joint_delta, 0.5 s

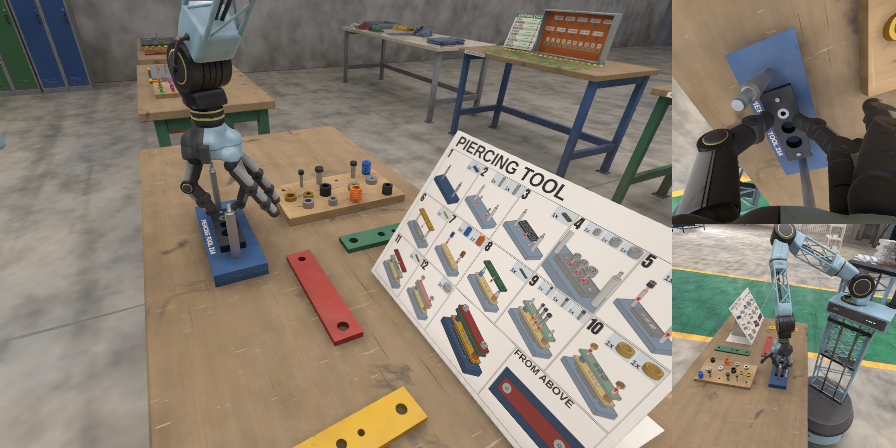R joints 62 64 46 126 89 -40 -45, 514 -170 75, -1 1 -100, 16 -99 -1, 24, tips 0 -25 176, 30 108 170, 0 22 178, -30 112 168. Torso joints 734. Base. Camera -144 -483 471, 84 9 -54, 11 -99 1

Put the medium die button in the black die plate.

R536479530460588479417508t500497500i500516488m500504500r500513489
